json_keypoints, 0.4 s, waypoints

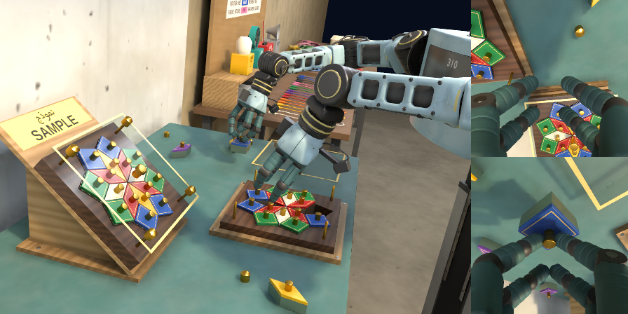R 508 -316 99, 37 20 -91, -48 88 -1, 9, tips 18 -13 131, 19 13 131, -19 7 129, -19 -8 129. L 496 190 174, 37 -21 -91, 50 87 0, 22, tips 18 19 132, 19 -19 131, -19 -18 131, -19 18 131. Base. Camera 659 967 522, -11 -93 -36, -99 8 10
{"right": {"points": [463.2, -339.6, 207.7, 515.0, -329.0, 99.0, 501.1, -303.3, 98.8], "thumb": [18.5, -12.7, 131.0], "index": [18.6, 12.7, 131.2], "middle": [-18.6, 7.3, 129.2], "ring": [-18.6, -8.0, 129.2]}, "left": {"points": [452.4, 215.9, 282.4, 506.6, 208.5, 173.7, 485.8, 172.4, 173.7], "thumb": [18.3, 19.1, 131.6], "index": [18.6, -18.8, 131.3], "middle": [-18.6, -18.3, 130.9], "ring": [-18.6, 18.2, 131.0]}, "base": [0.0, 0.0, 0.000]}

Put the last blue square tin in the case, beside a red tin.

{"right": {"points": [407.5, -217.2, 229.0, 442.9, -179.7, 120.2, 425.9, -169.2, 120.1], "thumb": [18.5, -9.7, 129.3], "index": [18.6, 8.0, 129.6], "middle": [-18.6, 7.4, 129.5], "ring": [-18.6, -7.3, 128.9]}, "left": {"points": [452.4, 216.1, 282.4, 506.7, 208.7, 173.6, 485.8, 172.6, 173.7], "thumb": [18.7, 19.3, 131.5], "index": [18.6, -18.8, 131.7], "middle": [-18.6, -18.2, 131.1], "ring": [-18.6, 18.1, 131.2]}, "base": [-0.1, 0.0, 0.000]}
